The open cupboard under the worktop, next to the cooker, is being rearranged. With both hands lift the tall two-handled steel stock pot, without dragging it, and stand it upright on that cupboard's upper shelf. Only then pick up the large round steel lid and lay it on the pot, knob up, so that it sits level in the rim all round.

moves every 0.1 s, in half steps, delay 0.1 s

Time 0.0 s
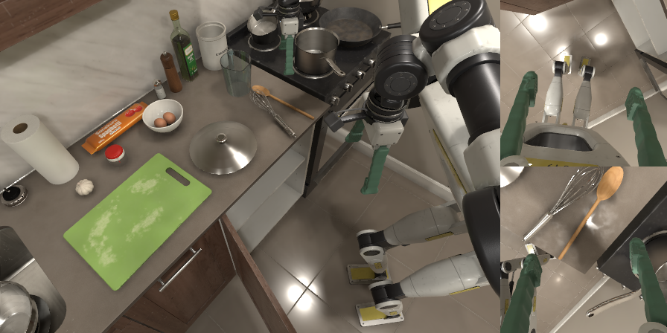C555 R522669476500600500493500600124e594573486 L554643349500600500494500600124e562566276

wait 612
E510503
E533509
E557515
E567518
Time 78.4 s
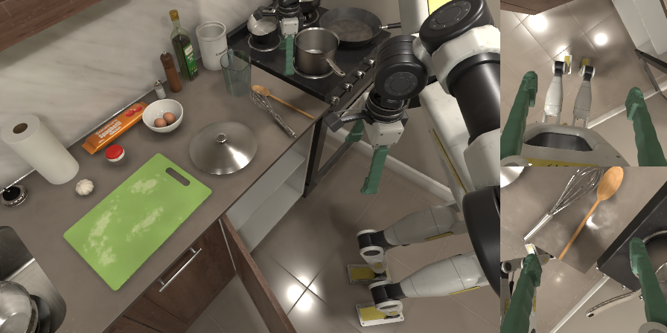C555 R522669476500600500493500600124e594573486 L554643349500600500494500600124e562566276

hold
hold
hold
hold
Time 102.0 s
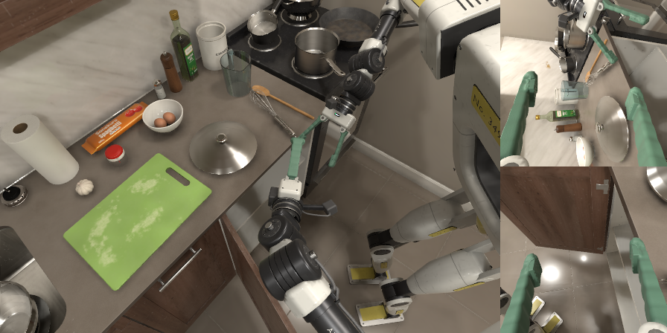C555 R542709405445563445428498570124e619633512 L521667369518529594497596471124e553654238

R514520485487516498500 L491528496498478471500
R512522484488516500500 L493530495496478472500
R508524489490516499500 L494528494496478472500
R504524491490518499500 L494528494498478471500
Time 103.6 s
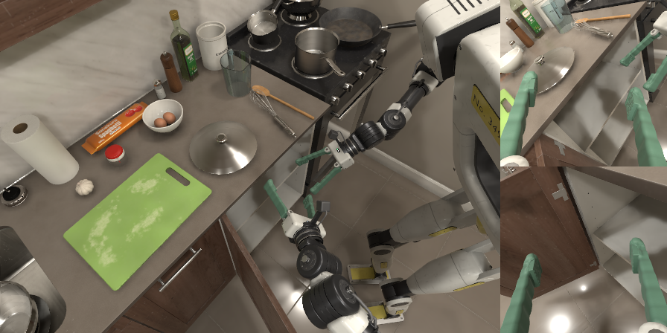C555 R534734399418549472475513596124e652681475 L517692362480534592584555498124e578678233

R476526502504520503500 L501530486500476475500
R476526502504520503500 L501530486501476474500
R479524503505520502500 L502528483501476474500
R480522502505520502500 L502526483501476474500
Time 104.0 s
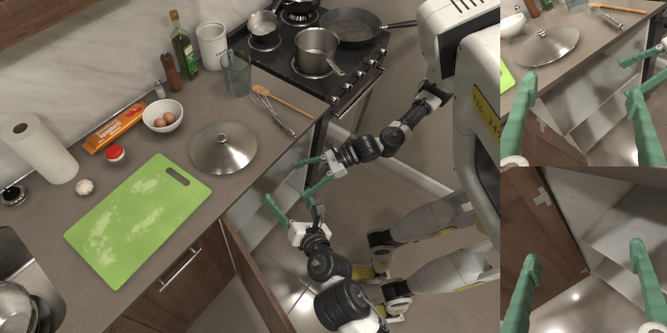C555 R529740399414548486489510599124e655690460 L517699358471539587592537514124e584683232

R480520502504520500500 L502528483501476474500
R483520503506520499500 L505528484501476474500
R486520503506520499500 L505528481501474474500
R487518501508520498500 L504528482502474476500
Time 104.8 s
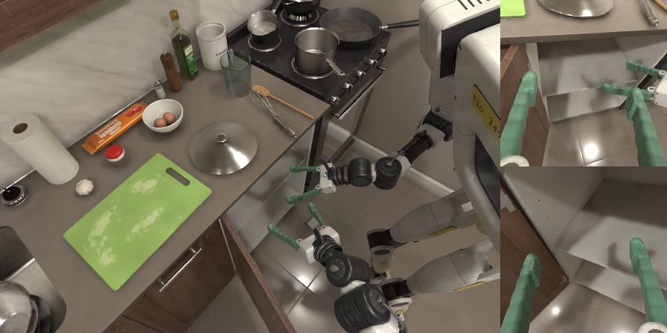C555 R523748400414550514517501599124e653700429 L519710350458550576587500548124e596689232

hold
hold
hold
hold
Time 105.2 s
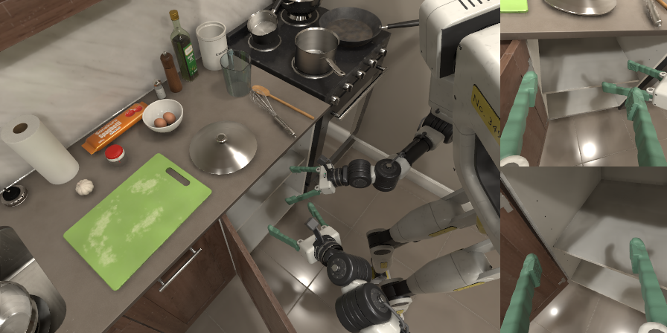C555 R523748400415550516518500598124e652701427 L519711350457550575587500550124e596690232

hold
hold
hold
hold
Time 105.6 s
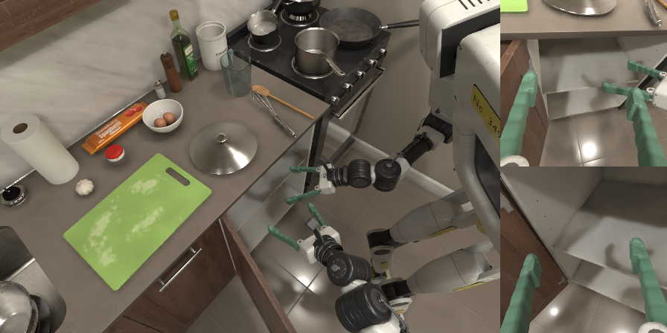C555 R523748400415550515518500598124e652701427 L519711350457550575587500550124e596690232

hold
hold
hold
hold
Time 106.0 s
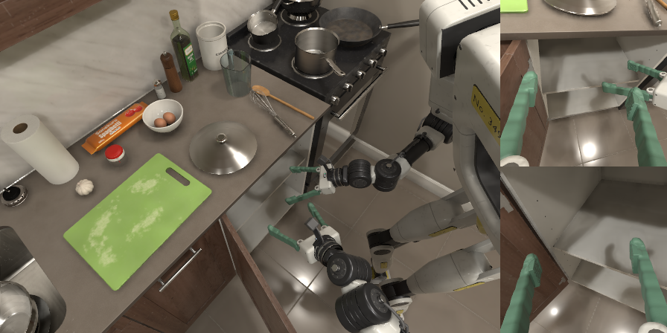C555 R523748400415550515518500598124e652701427 L519711350457550575587500550124e596690232

hold
hold
hold
hold
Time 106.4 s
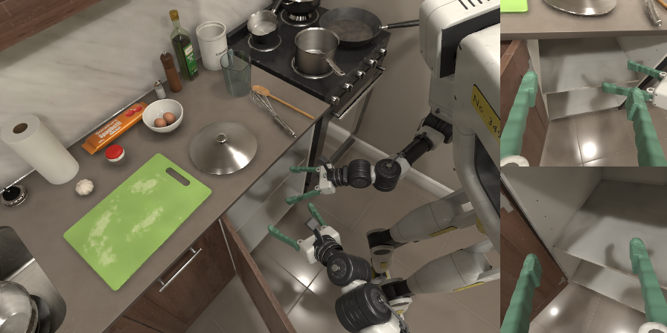C555 R523748400415550515518500598124e652701427 L519711350457550575587500550124e596690232

hold
hold
hold
hold
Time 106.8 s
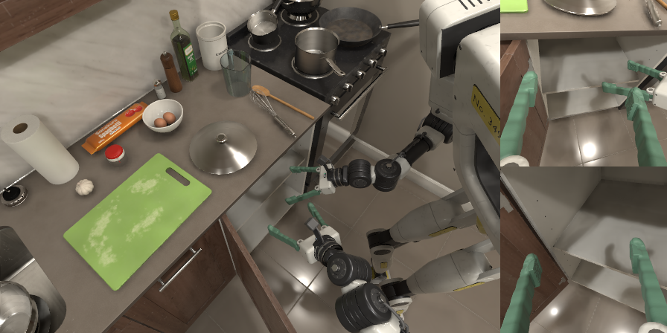C555 R523748400415550515518500598124e652701427 L519711350457550575587500550124e596690232

hold
hold
hold
hold
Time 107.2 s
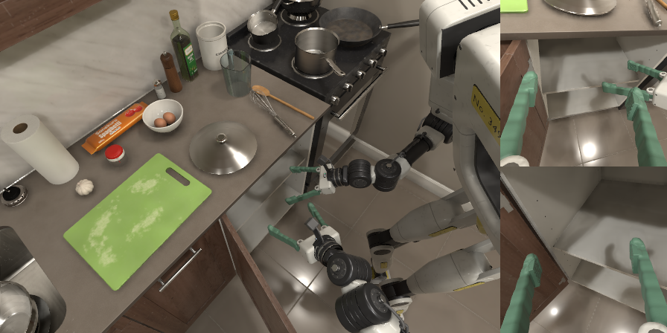C555 R523748400415550515518500598124e652701427 L519711350457550575587500550124e596690232

hold
hold
hold
hold
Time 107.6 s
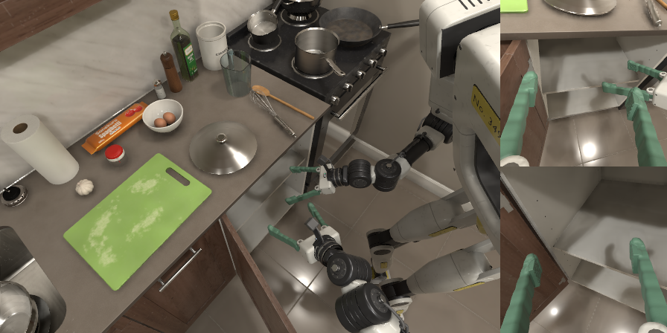C555 R523748400415550515518500598124e652701427 L519711350457550575587500550124e596690232

hold
hold
hold
hold
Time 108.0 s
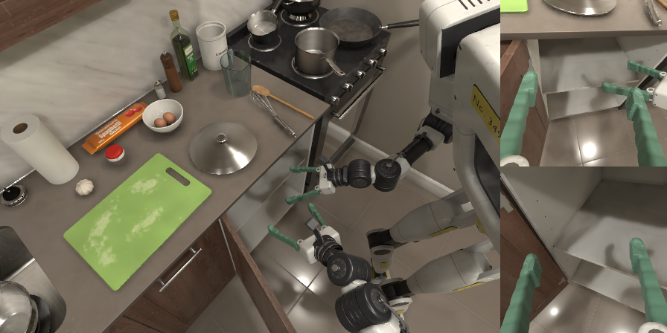C555 R523748400415550515518500598124e652701427 L519711350457550575587500550124e596690232

hold
hold
hold
hold
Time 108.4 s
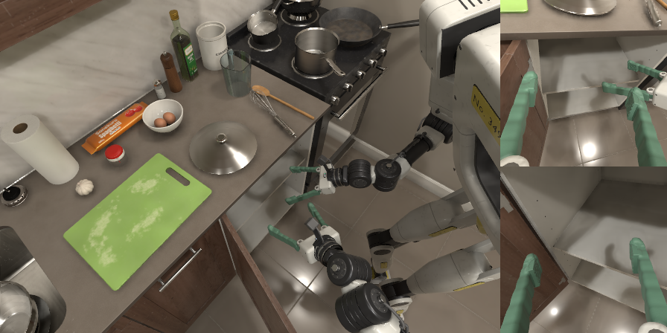C555 R523748400415550515518500598124e652701427 L519711350457550575587500550124e596690232

hold
hold
hold
hold
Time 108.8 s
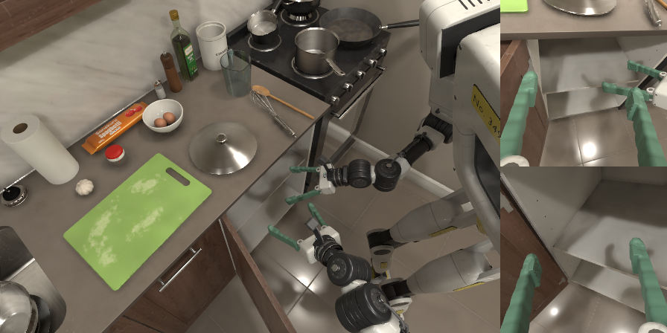C555 R523748400415550515518500598124e652701427 L519711350457550575587500550124e596690232

hold
hold
hold
hold
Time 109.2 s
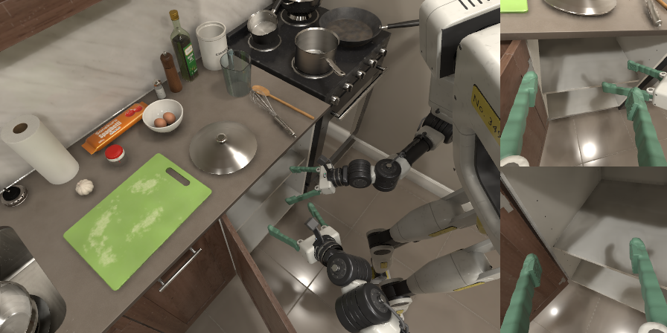C555 R523748400415550515518500598124e652701427 L519711350457550575587500550124e596690232

hold
hold
hold
hold
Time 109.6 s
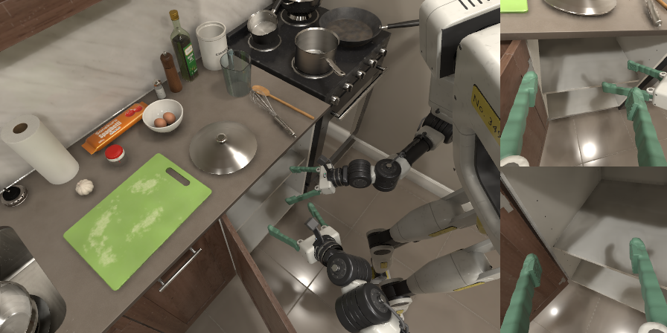C555 R523748400415550515518500598124e652701427 L519711350457550575587500550124e596690232

hold
R502504499 L500502500
R503510501e501506502 L503508501e499508498
R503516501e505514497 L503516501e500520500
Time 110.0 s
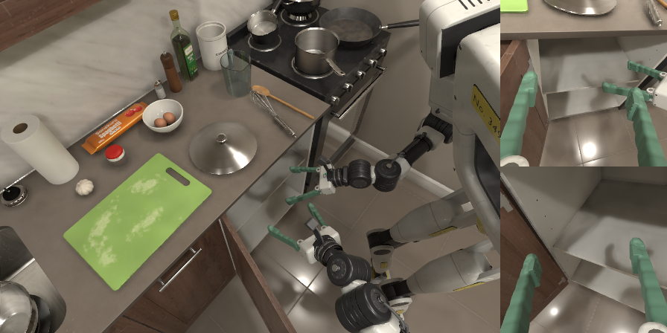C555 R523749400415550515518500598124e652701428 L519711350457550575587500550124e597690232

R502522499e508520491 L502524499e499530503
R502526499500500500500e509526488 L500528500e500536504
R501534502e508532489 L500534500502500499500e500542504
R501538502500500500500e506536490 L500538500e500548504
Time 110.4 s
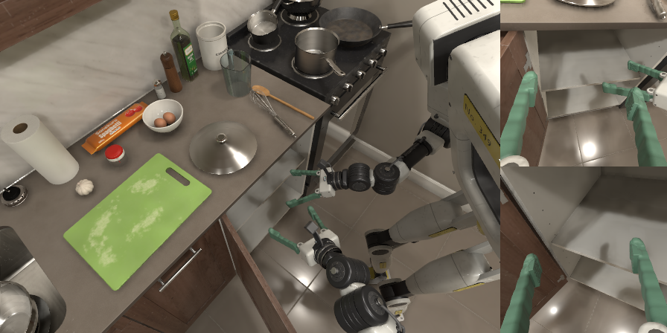C555 R524754400415550515518500598124e654705426 L519717350457550575587500550124e597696232

R500542500e506538490 L500544500e500550504
R500548500e504538491 L500550500e503552505
R500548500e502538492 L500548500500500500500e506550506
R497542499e502536492 L500540500e502546503
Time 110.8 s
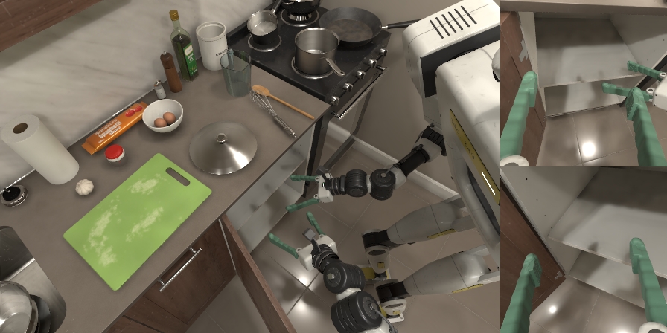C555 R524765400415551516518500598124e655713424 L519728350458550575587499550124e597707233

R497540499e503536494 L500540500e500544504
R500540500e503536494 L500540500e502544503
R501540502e504536495 L500540500e501544502
R500540500e503536496 L500540500e499544503
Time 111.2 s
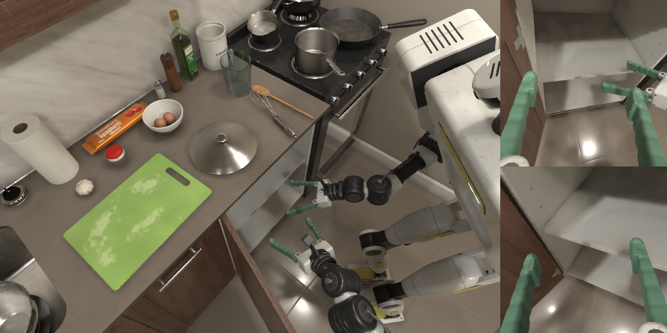C555 R524774400415550515518500598124e656721422 L520736350458550575587499550124e598717234

R500540500e502536495 L500540500e502544503
R500538500e502536495 L498538501e499542503
R500540500e500536496 L500540500e499542503
R500540500e500536496 L500540500e502542503
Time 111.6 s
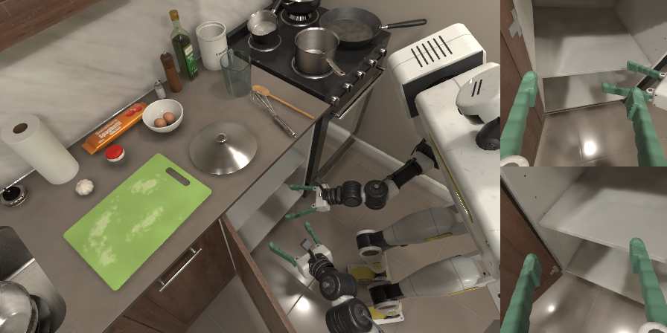C555 R524783400415550515518500598124e656729421 L519745350458550575587499550124e598726234

R500542500e500534496 L500542500e504542503
R500540500e500534496 L500542500e502542503
R500540500e500534496 L500540500e501542502
R500538500e500534496 L500538500e499540503
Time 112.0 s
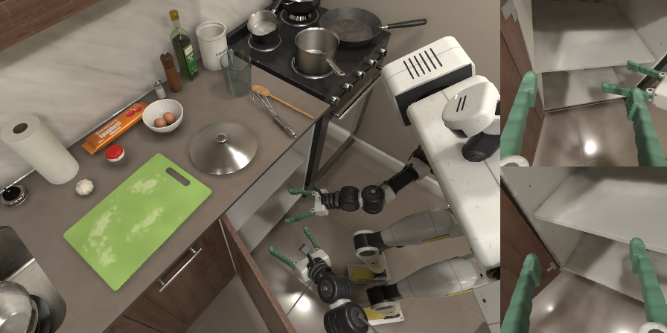C555 R523792400415550516518500598124e656737420 L519755350458550575587499550124e599736235

R500538500e500534496 L500538500e499540503
R500542500e500534496 L500542500e501542502
R500542500e500536496 L499542498e501542502
R499540498e500536496 L499540498e499542503
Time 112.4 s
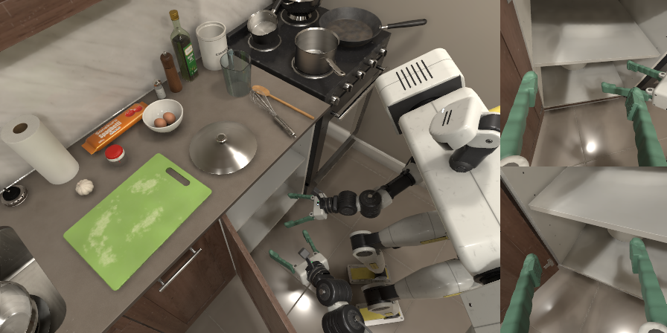C555 R523802400415550515518500598124e656747419 L519765350458550575587499550124e599747235

R497542499e500536496 L498540501e499544503
R498542501e501536497 L498540501e499544503
R500542500e501536497 L500542500e501544502
R500542500e501536497 L500544500e501544502
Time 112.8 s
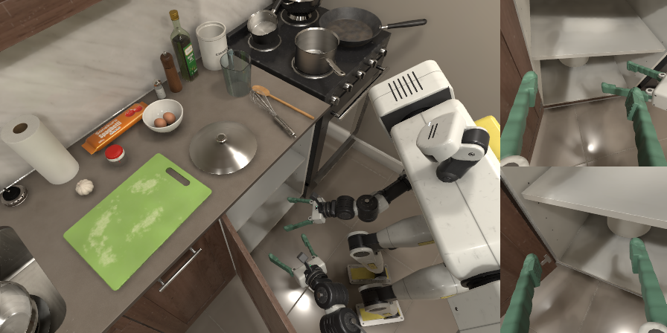C555 R523810400415550515518500598124e656753418 L519773350458550575587499550124e599755236

R500540500e501536497 L500540500e498544501
R500538500e501536497 L500538500e498544501
R500540500e500536496 L500540500e498546501
R500542500e500536496 L500544500e499546503
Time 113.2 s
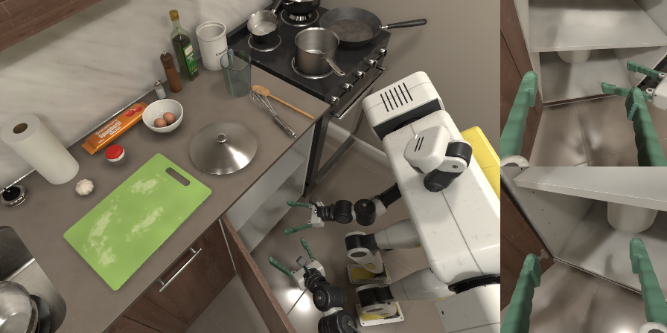C555 R523819400415550515518500598124e656761417 L519782350458550575587499550124e599764236

R498540501e500536496 L500542500e498546501
R498538501e500536496 L500540500e498546501
R500540500e503536496 L500538500e497546502
R502540499e503536496 L500540500e497548502
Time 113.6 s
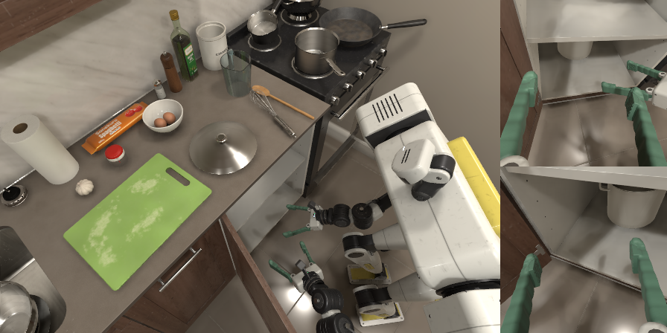C555 R523829400415550515518500598124e656771416 L519792350458550575587499550124e599777236

R499540498e502536495 L500540500e496548500
R499538498e502536495 L500538500e496548500
R500536500e503536496 L500536500e494548501
R500532500e504534495 L500530500e491548500
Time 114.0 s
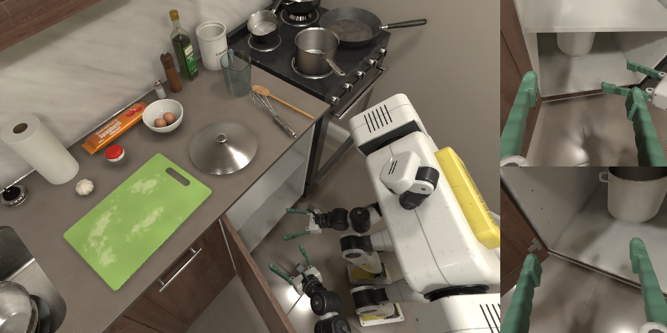C555 R523837400415550515518500598124e657777415 L519799350458550575587499550124e598785236

R498524501e503530494 L498524501499500503500e488542500
R498518501e503520494 L498518501e493528499
R500512500e502510495 L500512500e498516501
Re503502496 Le501506502
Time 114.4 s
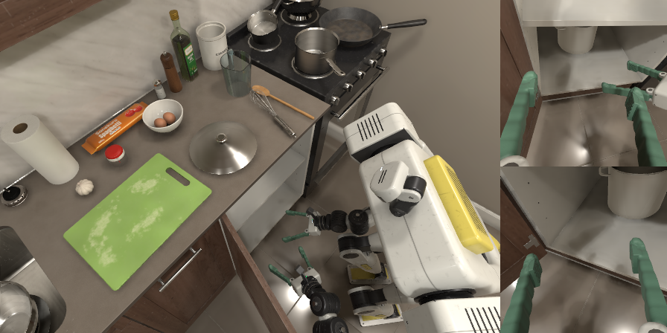C555 R523841400415550515518500598124e657783414 L519804350457550575587500550124e596794236

R500502500501500502500
hold
hold
hold
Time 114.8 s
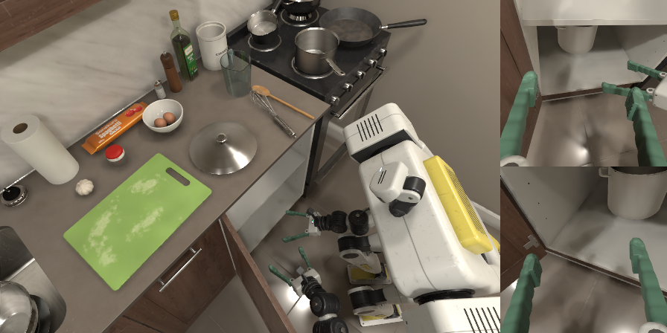C555 R523842400415550516518500598124e658784413 L519804350457550575587500550124e596795236

hold
hold
hold
hold
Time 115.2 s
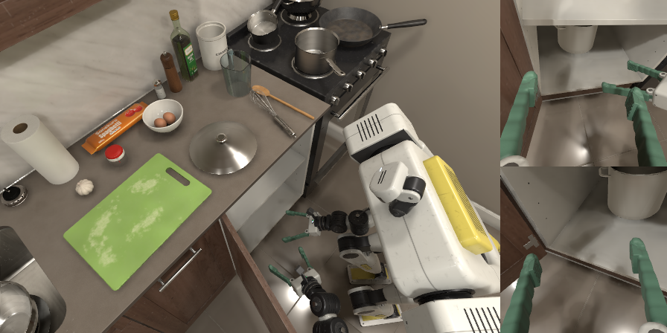C555 R523842400415550516518500598124e658784413 L519804350457550575587500550124e596795236

hold
hold
hold
hold
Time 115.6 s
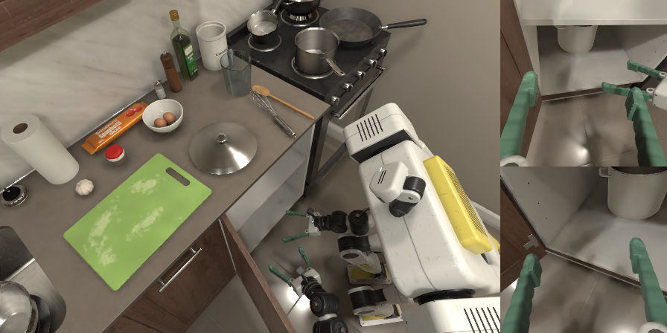C555 R523842400415550516518500598124e658784413 L519804350457550575587500550124e596795236

hold
hold
hold
hold
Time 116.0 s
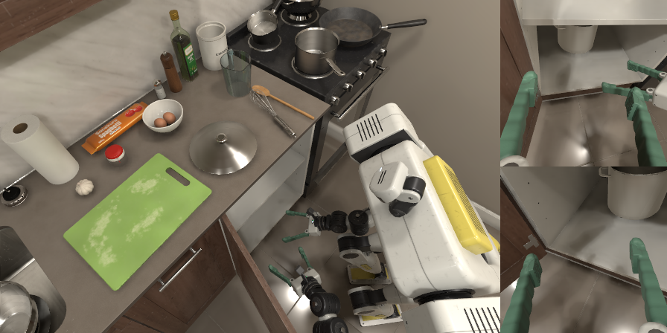C555 R523842400415550516518500598124e658784413 L519804350457550575587500550124e596795236

hold
hold
hold
hold
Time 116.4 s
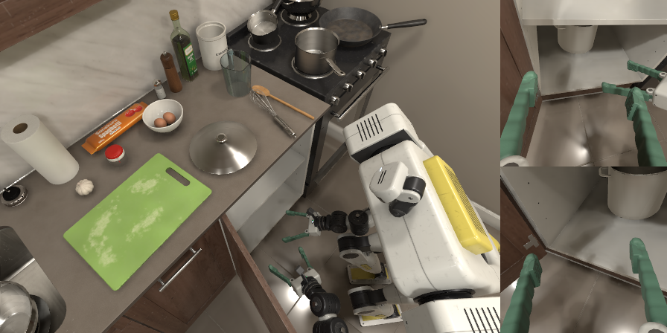C555 R523842400415550516518500598124e658784413 L519804350457550575587500550124e596795236

hold
hold
hold
hold
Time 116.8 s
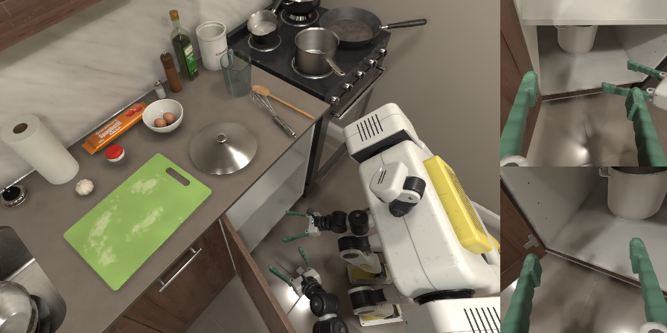C555 R523842400415550516518500598124e658784413 L519804350457550575587500550124e596795236

hold
hold
hold
hold
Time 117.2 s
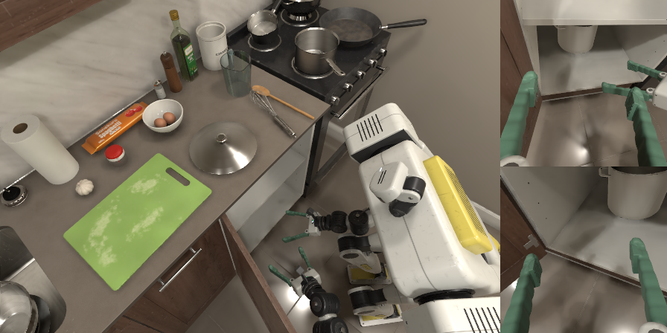C555 R523842400415550516518500598124e658784413 L519804350457550575587500550124e596795236

hold
hold
hold
hold
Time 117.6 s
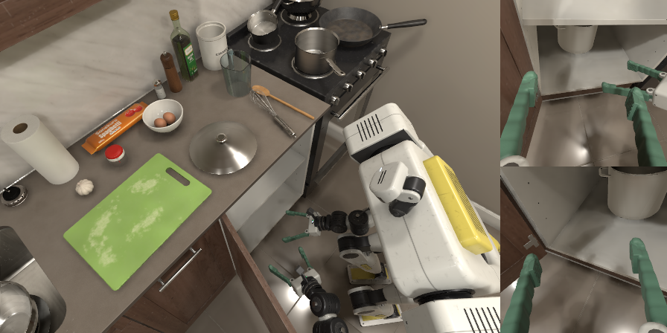C555 R523842400415550516518500598124e658784413 L519804350457550575587500550124e596795236

hold
hold
hold
hold
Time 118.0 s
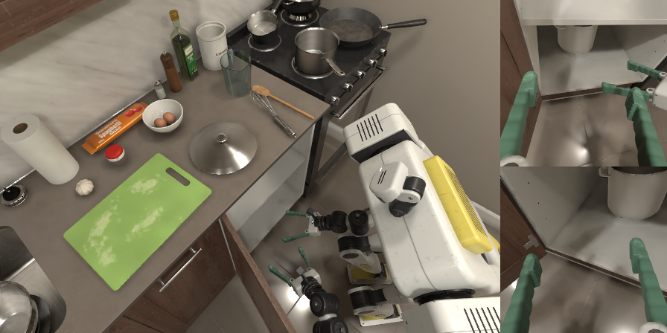C555 R523842400415550516518500598124e658784413 L519804350457550575587500550124e596795236

hold
hold
hold
hold
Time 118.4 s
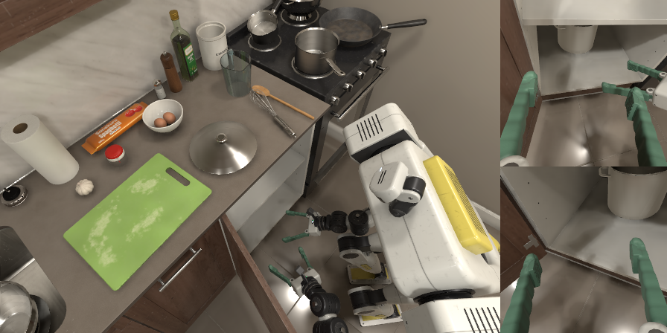C555 R523842400415550516518500598124e658784413 L519805350457550575587500550124e596795236

hold
hold
hold
hold
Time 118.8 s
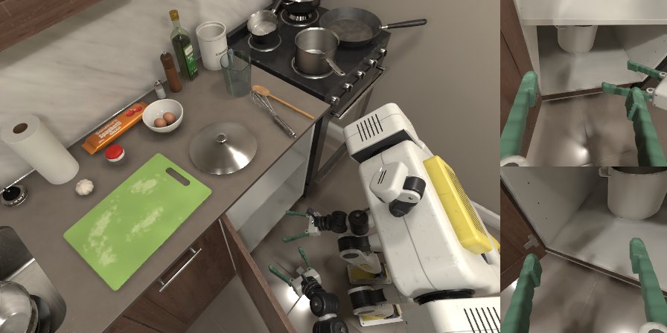C555 R523842400415550516518500598124e658784413 L519805350457550575587500550124e596795236

hold
hold
hold
hold
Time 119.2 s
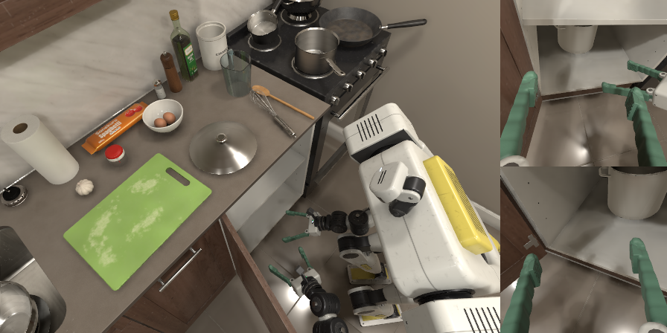C555 R523842400415550516518500598124e658784413 L519805350457550575587500550124e596795236

hold
hold
hold
hold
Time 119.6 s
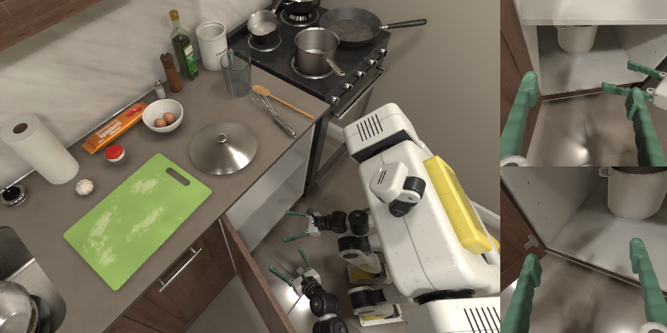C555 R523842400415550516518500598124e658784413 L519805350457550575587500550124e596795236

hold
hold
hold
hold
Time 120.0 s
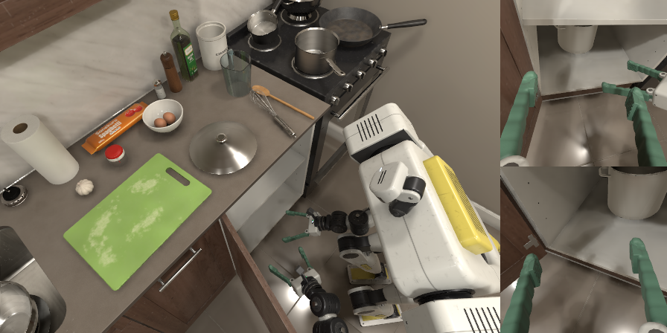C555 R523842400415550516518500598124e658784413 L519805350457550575587500550124e596795236

hold
hold
hold
hold
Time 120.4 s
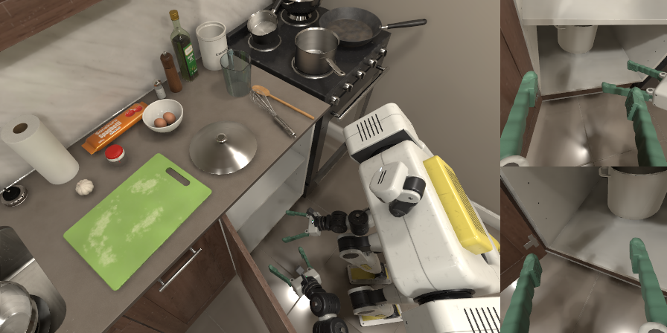C555 R523842400415550516518500598124e658784413 L519805350457550575587500550124e596795236

hold
R477502529505496504468
R455504558508494509500
R447506569506500510500
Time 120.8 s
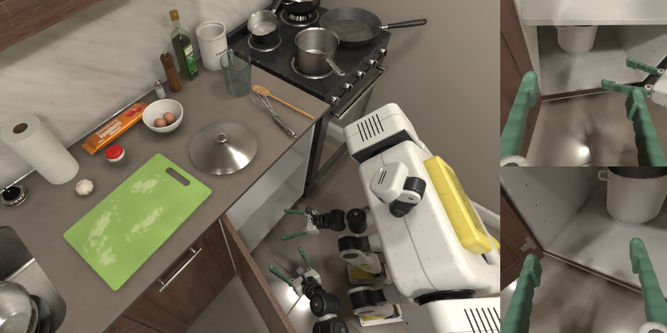C555 R519842404413547515516498599122e656785416 L519804350457550575587500550124e596795236

R450506570502506508500
R450504570500512509500
R448504571499518510500
R450504570498520508500
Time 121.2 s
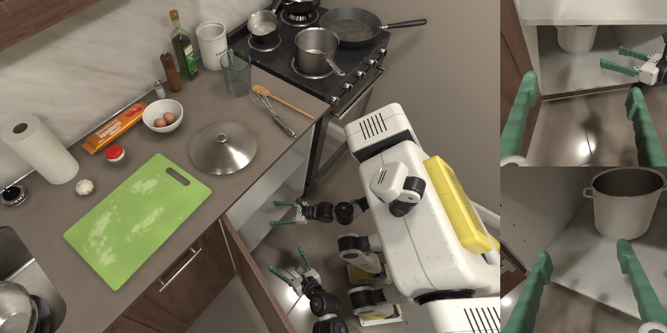C555 R508843419411540521522497597092e648790423 L519805350457550575587500550124e596795236

R454502565498520508500
R472502541498514505500
hold
R500498500
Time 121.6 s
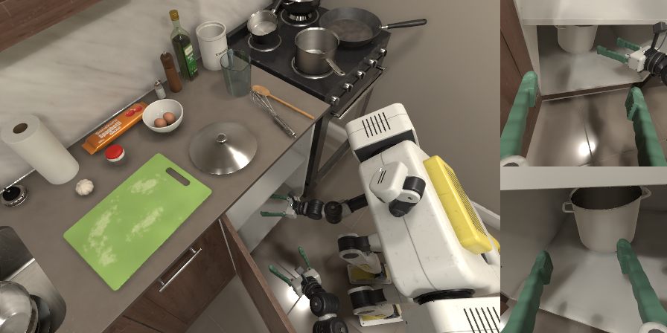C555 R500844430412536531534501594092e639794421 L519805350457550575587500550124e596795236

hold
L500500500
hold
hold
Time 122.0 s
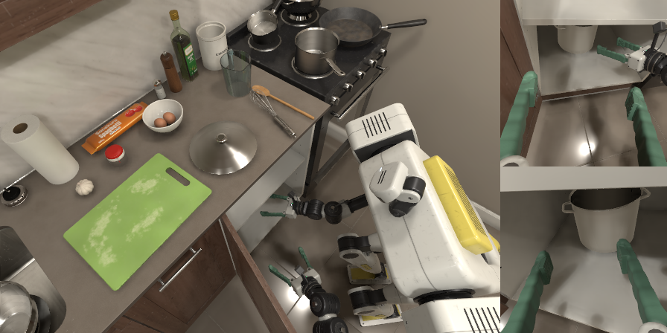C555 R500844430412536531534500594092e639794421 L519804350457550575587500550124e596795236

L500504500
R500498500e502508503 L500512500e499514503
Re505516504 L500518500e497524504
Re505520502 L500524500e497528502
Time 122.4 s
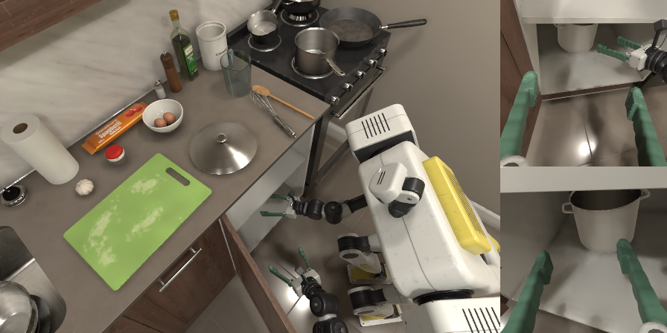C555 R500844430412536531534500594092e640795421 L519806350457550575587500550124e597796236

Re505522502 L500526500e497530502
Re505526502 L500530500e497536504
Re506530499 L500534500e497540504
Re506530499 L500538500e497542502
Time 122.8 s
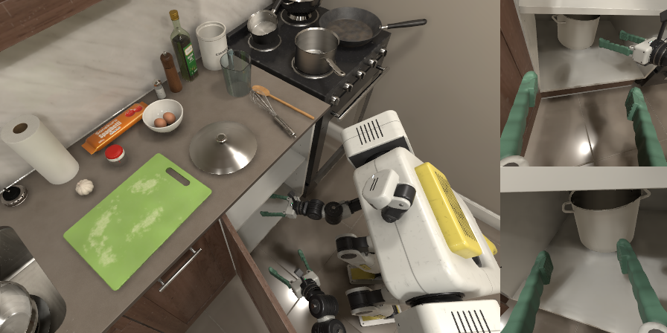C555 R500844430412537531534500594092e641800421 L519813350457550575587500550124e597803237

Re506532499 L500538500e498542501
Re503530498 L500540500e499542503
Re503530498 L500540500e502540503
Re503528496 L500538500e504536503
